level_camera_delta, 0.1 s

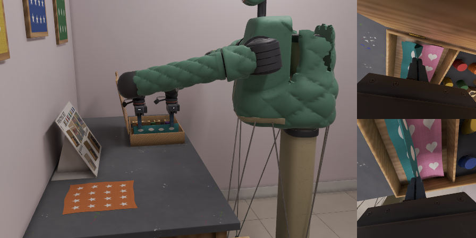R -45 541 2026, 0 100 -1, -15 1 99, 2. L -226 542 1995, 0 100 -1, -16 1 99, 2. Base. Camera 635, 0 24 97, 100 1 0

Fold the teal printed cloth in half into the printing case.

R499509510500500500498 L498509511500500500499 B500500500
